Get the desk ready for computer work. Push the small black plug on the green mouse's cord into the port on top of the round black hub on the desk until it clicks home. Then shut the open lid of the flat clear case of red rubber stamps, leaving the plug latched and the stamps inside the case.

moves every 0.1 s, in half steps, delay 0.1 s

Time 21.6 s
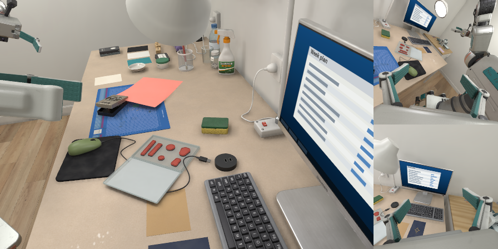C533 R469532315594529517528464411144e406483382 L354562483556529422435457437144e253590505

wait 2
R502502501497500501500
R507506503493500501500
R514512504488500503500
R517516506482500505500
R521522507477498507500e528554539
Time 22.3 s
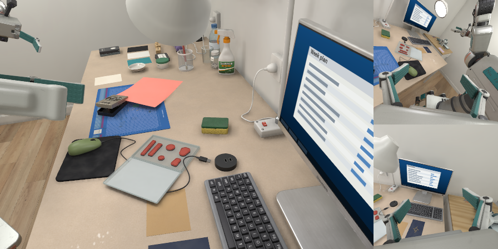C533 R470533315594531516528461412144e408486385 L353562483556529422435457437144e253590505

R525528509472498509500
R530534511466498511500
R534540511464498512500e533592557
R534546511459496512500e535604553
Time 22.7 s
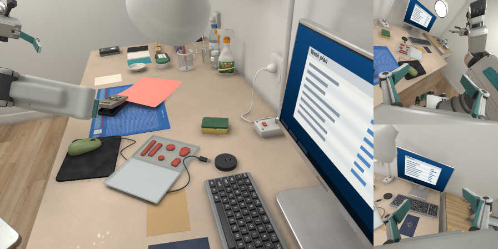C533 R474538317592539511532448420144e413499393 L354562483556529422435457437144e253590505

R535552509457496511500e534614551
R535558509457494513500e532624545
R535562509457494513500e524626544
R532564508458494516500e519628535
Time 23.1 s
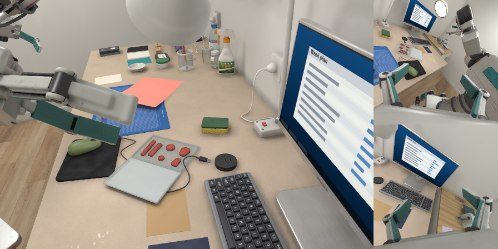C533 R480546318588547503538433436144e419519401 L354562483556529422435457437144e253590505

R529566504458492514500e515630529
R525568503460492515500e511626518
R523566502463492514500e507624514
R520562500466492513500e502614510
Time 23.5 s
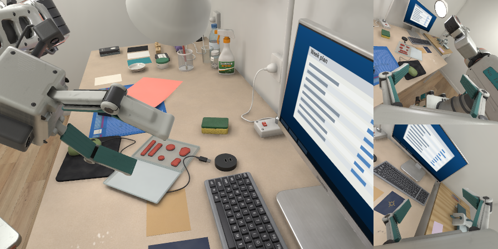C533 R485557319584554494547424455144e421540405 L354562483556529422435457437144e253590505

R515556496468492512500e500602504
R513552495474494510500e496588500
R509544495478494510500e495574498
R506536496483496508500
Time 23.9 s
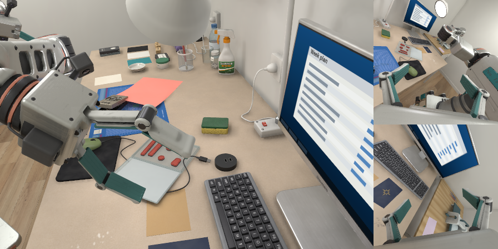C533 R488567319580559488554421471144e420556406 L354562483556529422435457437144e253590505

R503524497489496506500
R503514499
R501506498497500501500
hold
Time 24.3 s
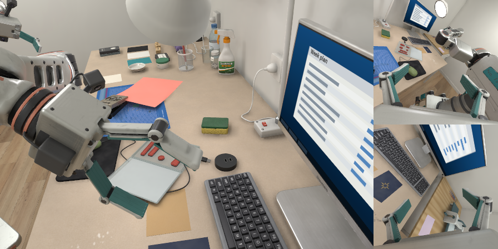C533 R489571318579560485557421478144e420560405 L354562483556529422435457437144e253590505

hold
hold
Re502518495
Re506550481
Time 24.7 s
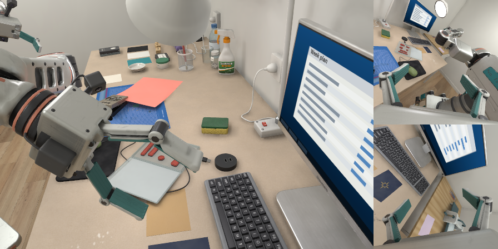C533 R489571318579560485556421478144e420561405 L353562483556529422435457437144e253590505

Re509580465
Re510594454
Re510596445
R500500500e508590440
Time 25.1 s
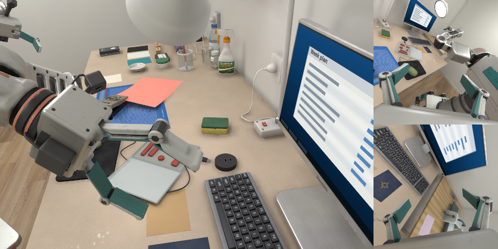C533 R489571318578560485557421478144e421575399 L353562483556529422435457437144e253590505

Re507586437
Re504578434
Re503574431
Re502568428
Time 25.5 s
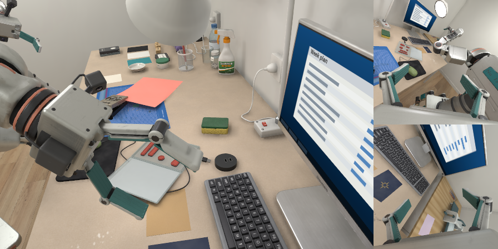C533 R489571318578560484557421478144e422589388 L353562483556529422435457437144e253590505

Re500558432
hold
hold
hold
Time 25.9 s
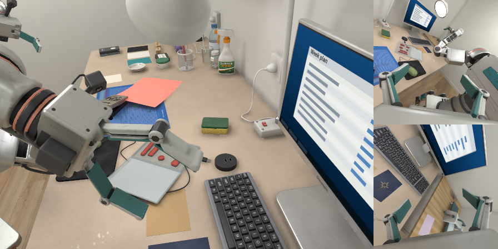C533 R489571318578560485557421478144e422597379 L353562483556529422435457437144e253590505

hold
R504504526495490496500
R506506555490480493493e469532510
R511514597482466492500e448556514
R513520627476456489482e433568511
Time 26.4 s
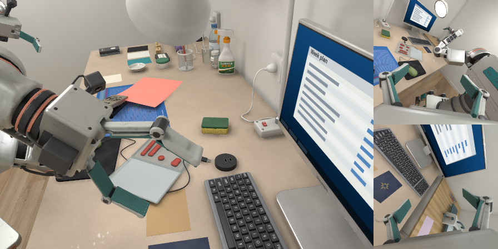C533 R489571323581558488556419484144e418601380 L353562483556529422435457437144e253590505

R515528645471448491500e425572506
R515534656468444494487e427570497
R516540659466446498500e435560488
R516548659466446502481e446552484
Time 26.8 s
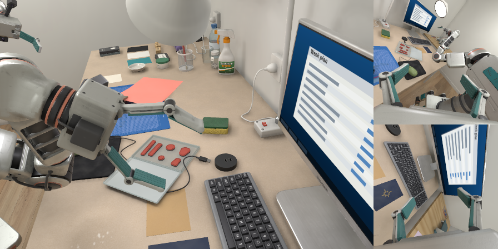C533 R492576347584553502553416514112e406613380 L353562483556529422435457437144e253590505

R515554656464450506500e457540483
R514560653460452510478e470528484
R514566649458456514500e481516489
R513572646455458517479e494506495
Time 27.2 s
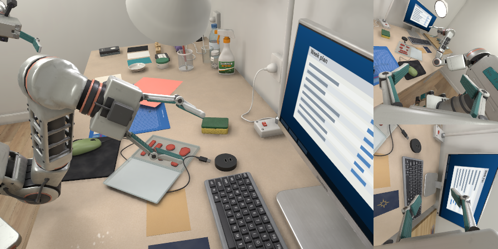C533 R494585373580559513547425546077e399619378 L353562483556529422435457437144e253590505

R513578640453464521500e502498501
R512584637453468522482e511490509
R512590633450476523500e516480518
R510596628447480524490e518472528
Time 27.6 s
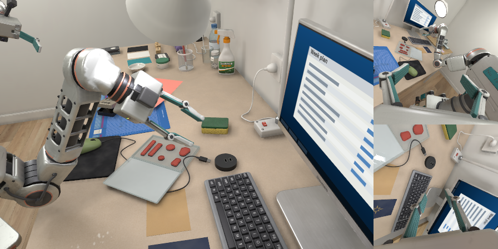C533 R496598397569571511543447573046e401618379 L353562483556529422435457437144e253590505

R510600619446486526500e521464536
R509602607447492524500e525458542
R509594587452498520500e525456542
R507584567458500516500e522458539
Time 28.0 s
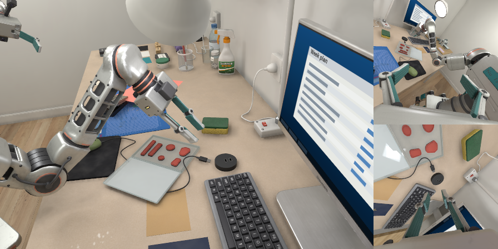C533 R498616417558581491543479588037e404611385 L353562483556529422435457437144e253590505

R504562544468502512500e517464530
R502544525479502508497
R501524512489502504500
hold
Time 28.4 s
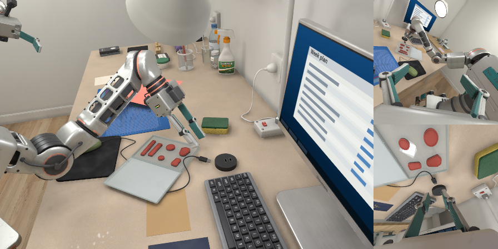C533 R499626424552582475545499590037e407606390 L354562483556529422435457437144e253590505

hold
hold
hold
hold
R509524495500490504500
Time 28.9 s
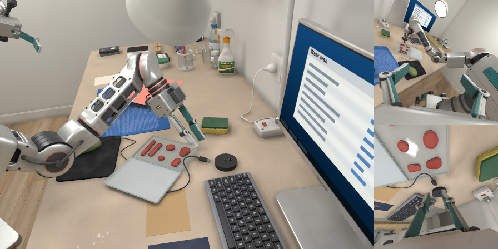C533 R499627424551582474545500589034e407606390 L353562483556529422435457437144e253590505

R515546491498482510500
R519564487499478513500
R516562490500480511500
R508552493500486509500
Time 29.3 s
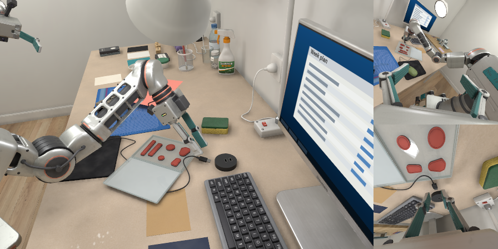C533 R501635423549585479535503594034e409608385 L354562483556529422435457437144e253590505

R502542496500492504500
R500530500
R500520500
R500512500
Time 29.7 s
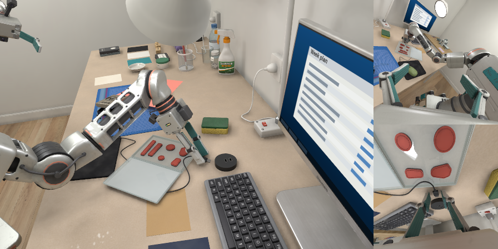C533 R501641422548585481532504595034e409609382 L353562483556529422435457437144e253590505

hold
hold
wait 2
R500506500499500502466
hold
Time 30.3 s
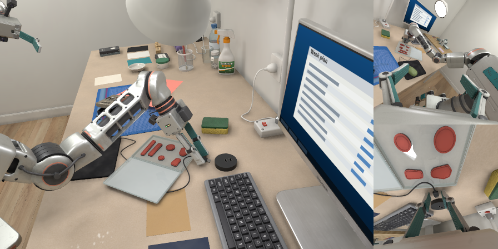C533 R501641422549585481532503595034e409609382 L353562483556529422435457437144e253590505

hold
hold
hold
hold
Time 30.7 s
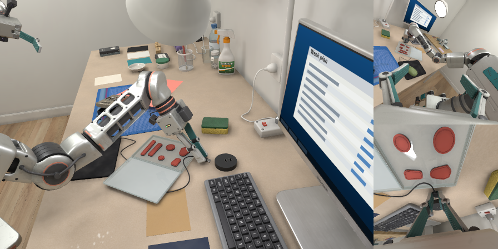C533 R502641423548586481532503595015e409609382 L353562483556529422435457437144e253590505

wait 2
R500478496496496500500e505496498
R501454494493488501500
R503440493485468504500
R503444488476450509500
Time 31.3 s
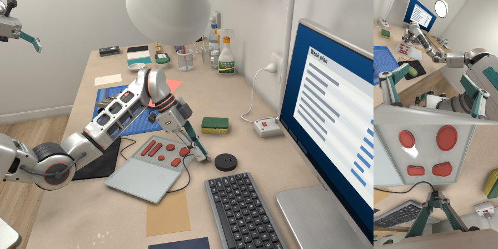C533 R502636422549585481525507597015e410609382 L354562483556529422435457437144e253590505

R505460485467434509500
R508470482463428509500
R510478483461426509500e530498448
R512480483462426507500
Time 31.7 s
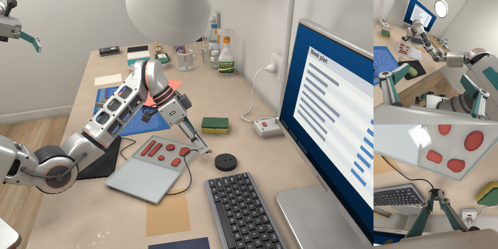C533 R503630419551584484486527595015e414608376 L353562483556529422435457437144e253590505

R514484484462426507500
R514488484462426507500
R515488487460426506500
R515488487460428506500
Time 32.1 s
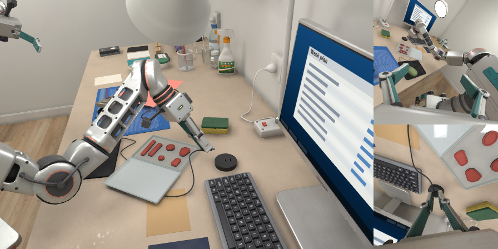C533 R505627417554583488448545572015e419607367 L353562483556529422435457437144e253590505

R517488488458428505500
R518488489458428505500
R518490490459426503500e537470442
R519492491459426503500e537468442
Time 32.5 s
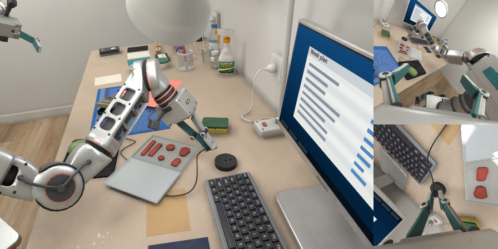C533 R508625415557582491424556532015e424604358 L353562483556529422435457437144e253590505

R519492493457428503500
R520492494455428502500
R519490498456428500500
R519492498456428500500
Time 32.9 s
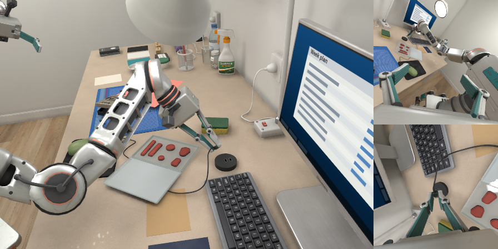C533 R511624414559581494420557484015e430598350 L353562483556529422435457437144e253590505

R518494499455430497500
R517494501455430497500
R517496501453430496500
R516496503453430496500
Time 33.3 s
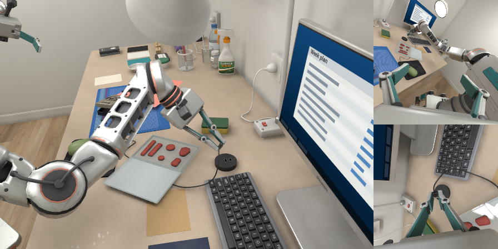C533 R514623414561579498436548440015e433593344 L354562483556529422435457437144e253590505

R516500503453430496500
R515502505454430495500
R513504506452430494500
R510506507452432494500
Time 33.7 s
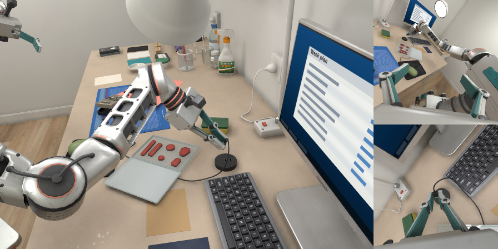C533 R517623414563577502468528409015e436588340 L353562483556529422435457437144e253590505

R509510509451432493500
R507516508453436492500
R506526507459444493500
R505534504468454494500
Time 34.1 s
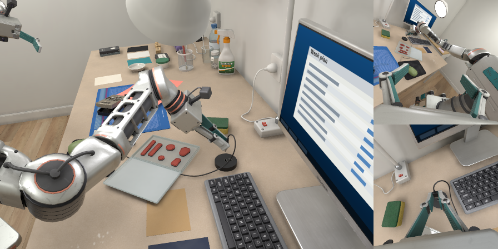C533 R518626416565575505505502400015e437585338 L353562483556529422435457437144e253590505

R503538503480470495500
R501536503
R500524500
hold
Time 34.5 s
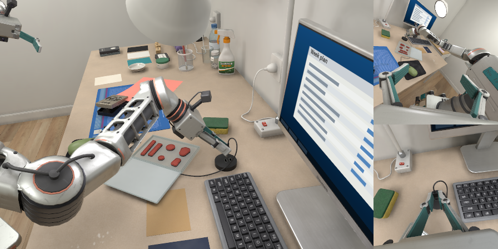C533 R518631416566575507518493402015e437586337 L354562483556529422435457437144e253590505

hold
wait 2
R498502499
R496506498497502501500
R495508498
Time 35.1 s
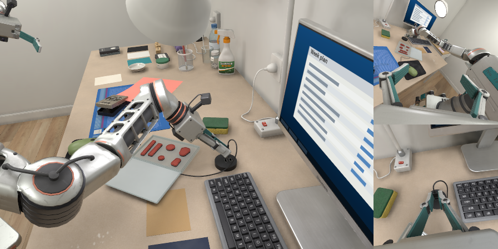C533 R518632416566575507518493402015e437586337 L353562483556529422435457437144e253590505

R494510499
R496510500
R498508499
R500508500
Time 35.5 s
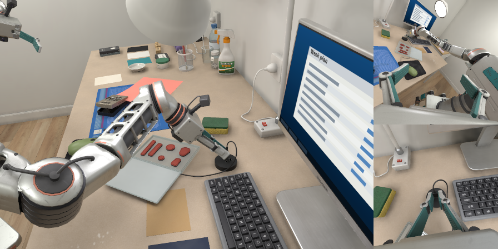C533 R517634416566575506517492402015e436587337 L353562483556529422435457437144e253590505

R500506500
R500508500
R500508500
R500500500
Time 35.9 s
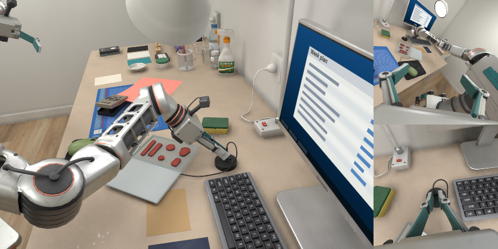C533 R517634416566575506517492402015e436587337 L353562483556529422435457437144e253590505

hold
hold
hold
hold
hold
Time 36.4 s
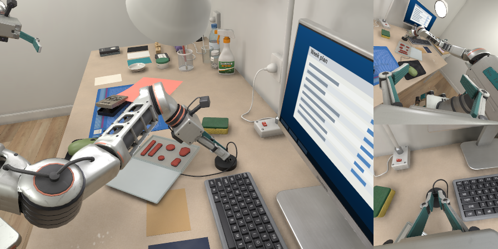C533 R517634416566575506517492402015e436587337 L353562483556529422435457437144e253590505

hold
R502502501
R503504503498500499500
R505506504
R504506506
R505506504
R505508504
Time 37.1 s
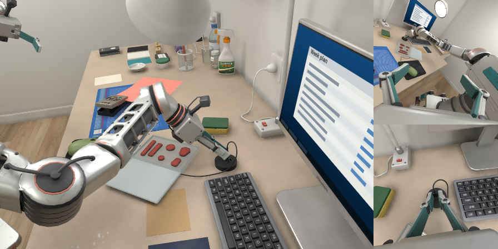C533 R518634416566575505517491402015e436587338 L353562483556529422435457437144e253590505

R505506504
R504506506
R503508503504498495500
R499510502509498491500
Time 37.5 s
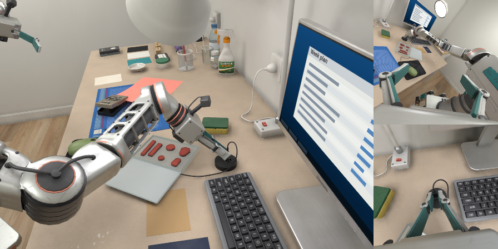C533 R518635416566575504517491402015e436587339 L353562483556529422435457437144e253590505

R498512499513498486500
R497512497514500484500
R495514496514500484500
R494516495512500483500
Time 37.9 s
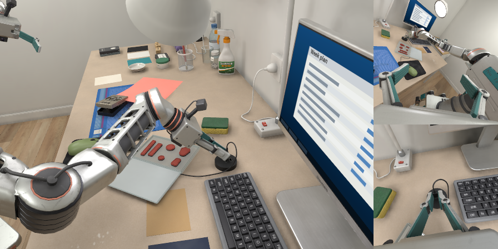C533 R517635416572569509517495402015e435588333 L353562483556529422435457437144e253590505

R494518495510500487500
R495522496507500490500
R497524497
R499526497
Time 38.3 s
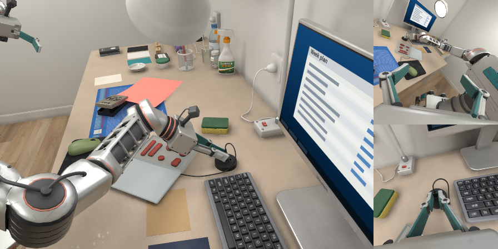C533 R517636415578561513517500401015e434590329 L353562483556529422435457437144e253590505

R499528497
R499532497
R499534497
R499538497
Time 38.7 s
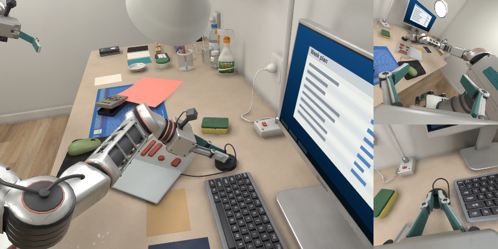C533 R517636415579560514517500401015e434590329 L353562483556529422435457437144e253590505

R499538497
hold
hold
hold
